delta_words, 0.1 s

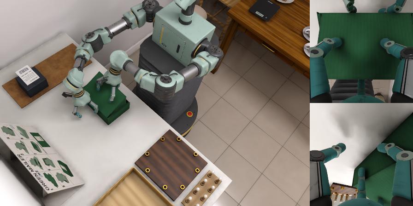R -200 1443 757, 20 98 -10, 68 -6 73, 77, tips 0 -46 147, 40 24 147, -40 24 147. L -92 1381 839, -22 95 -24, -95 -16 27, 95, tips 0 54 147, 48 -27 147, -51 -29 146. Base. Camera 1489, 10 86 49, 99 -11 0

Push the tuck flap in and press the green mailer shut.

R away 1 open 1t500500500i500500501m499502500 L right 2 down 5 away 2 tipaway 3 tipright 2 close 14t500500500i500500500m505504500 B500500500
